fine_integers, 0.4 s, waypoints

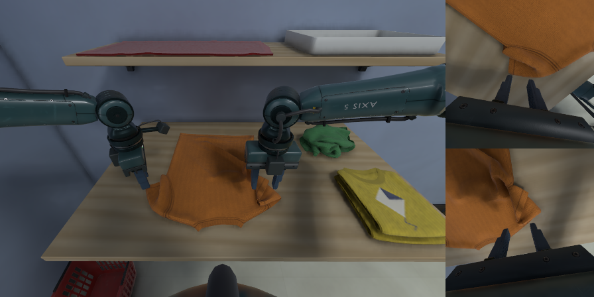R 408 -107 863, 0 0 -100, 0 -100 0, 43. L 438 215 846, 1 -1 -100, -91 -41 0, 32. Base. Head 0 38. Camera 116 0 1205, 79 0 -62, 0 -100 0
40830,-10725,86325,-31404,-27,-51,4302,43834,21502,84646,26327,-17111,138,3205,0,0,0,-15,6634

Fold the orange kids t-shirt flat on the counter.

41800,-10483,80038,-31407,-889,-13,4002,44226,21665,79960,26623,-16577,31,2905,-17,0,0,-15,6616
